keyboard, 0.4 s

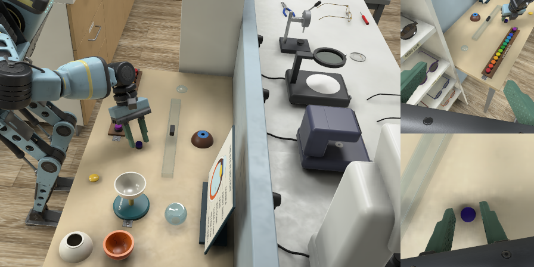R -122 895 939, 29 87 -39, -81 0 -58, 36. L -213 580 1514, 46 58 -67, -89 27 -37, 110. Base. Camera 1781, 5 67 74, 100 -7 0

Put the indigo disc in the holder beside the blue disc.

R> f1 x23
